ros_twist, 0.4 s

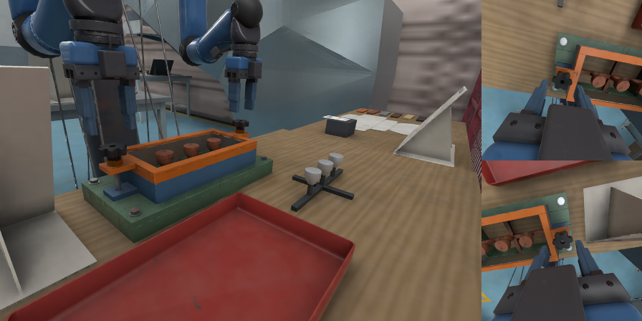R 340 -245 174, 0 0 -100, -9 -100 0, 54. L 371 103 175, 0 0 -100, -9 -100 0, 54. Base. Camera 754 -465 279, -52 78 -36, 82 57 5

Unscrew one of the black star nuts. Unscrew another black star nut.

right_twist: {linear: {x: -0.008, y: 0.001, z: -0.083}, angular: {x: 0.00, y: 0.00, z: 0.00}}
right_gripper: {position: 0.054}
left_twist: {linear: {x: -0.010, y: 0.003, z: -0.085}, angular: {x: 0.00, y: 0.00, z: 0.00}}
left_gripper: {position: 0.054}
cmd_vel: {linear: {x: 0.000, y: 0.000}, angular: {z: 0.000}}
